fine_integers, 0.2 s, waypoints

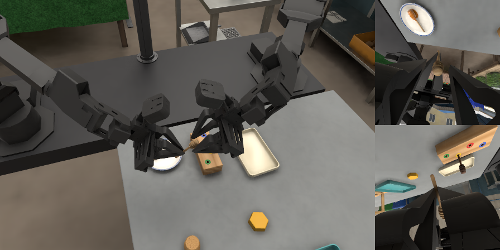R 401 -27 139, 21 78 -59, -97 26 -1, 4. L 410 6 171, -17 -68 -71, 97 -22 -2, 36. Camera 741 -117 647, -62 19 -76, 29 96 1
40136,-2718,13939,-14008,18254,7013,350,40966,563,17131,19849,15964,-8293,3600

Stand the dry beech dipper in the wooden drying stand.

40136,-2718,13941,-14029,18247,7000,0,40964,561,17127,19828,15973,-8335,496
